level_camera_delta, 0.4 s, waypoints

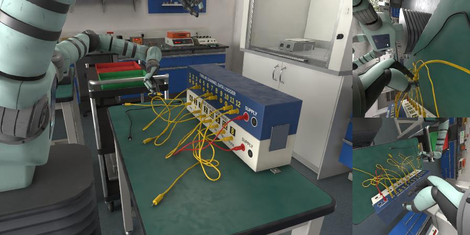R 53 6 694, 56 80 -21, -31 43 85, 9, tips 13 24 104, 13 54 105, 5 37 63. L -89 348 1104, 52 76 -38, 56 3 82, 1, tips 14 -31 104, 13 -52 105, 6 -38 53. Base. Camera 458, 0 39 92, 100 1 0

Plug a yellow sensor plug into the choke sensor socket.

R500500500500500500501t500500500i499501500m500500500 L527511489500466501499t501485494i502515494m500500500 B500500500
